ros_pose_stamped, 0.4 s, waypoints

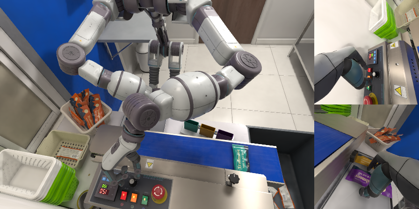R 553 43 23, 21 3 -98, 10 -99 0, 47, tips 22 12 153, 21 105 154, 8 55 93. L 899 210 343, 32 29 -90, -68 74 0, 19, tips 21 -31 153, 23 -85 155, 9 -54 92. Base. Camera 985 414 916, -55 -29 -79, -32 94 -12
right_pose: {position: {x: 0.5530, y: 0.0432, z: 0.0235}, orientation: {x: -0.993, y: -0.050, z: -0.107, w: 0.008}}
right_gripper: {position: 0.0475}
right_thumb: {thumb_x: 0.0217, thumb_y: 0.0119, thumb_z: 0.1528}
right_index: {index_x: 0.0214, index_y: 0.1050, index_z: 0.1542}
right_middle: {middle_x: 0.0080, middle_y: 0.0545, middle_z: 0.0932}
left_pose: {position: {x: 0.8988, y: 0.2099, z: 0.3431}, orientation: {x: -0.355, y: 0.909, z: 0.077, w: 0.205}}
left_gripper: {position: 0.0187}
left_thumb: {thumb_x: 0.0208, thumb_y: -0.0306, thumb_z: 0.1529}
left_index: {index_x: 0.0226, index_y: -0.0854, index_z: 0.1546}
left_middle: {middle_x: 0.0089, middle_y: -0.0540, middle_z: 0.0923}
base: {forward: 0.0000, left: 0.0000, turn_left: 0.000}

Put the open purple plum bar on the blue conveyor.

right_pose: {position: {x: 0.5530, y: 0.0421, z: 0.0177}, orientation: {x: -0.993, y: -0.050, z: -0.107, w: 0.003}}
right_gripper: {position: 0.0430}
right_thumb: {thumb_x: 0.0226, thumb_y: 0.0153, thumb_z: 0.1473}
right_index: {index_x: 0.0223, index_y: 0.0992, index_z: 0.1462}
right_middle: {middle_x: 0.0085, middle_y: 0.0547, middle_z: 0.0925}
left_pose: {position: {x: 0.9004, y: 0.2104, z: 0.3424}, orientation: {x: -0.355, y: 0.909, z: 0.077, w: 0.205}}
left_gripper: {position: 0.0189}
left_thumb: {thumb_x: 0.0206, thumb_y: -0.0295, thumb_z: 0.1534}
left_index: {index_x: 0.0226, index_y: -0.0855, index_z: 0.1546}
left_middle: {middle_x: 0.0089, middle_y: -0.0537, middle_z: 0.0917}
base: {forward: 0.0000, left: 0.0001, turn_left: 0.000}
